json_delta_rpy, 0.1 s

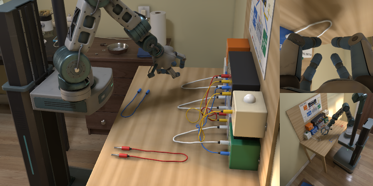R 436 217 906, 34 62 -71, -39 78 49, 37, tips 0 -28 158, 28 0 157, 0 28 157, -28 0 157. Base. Camera 676 -1212 1551, -24 85 -47, 97 25 -5

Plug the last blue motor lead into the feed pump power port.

{"arm": {"position": {"x": -22.4, "y": -9.6, "z": -5.4}, "rotation": {"roll": 0.0, "pitch": 0.1, "yaw": 4.5}}}
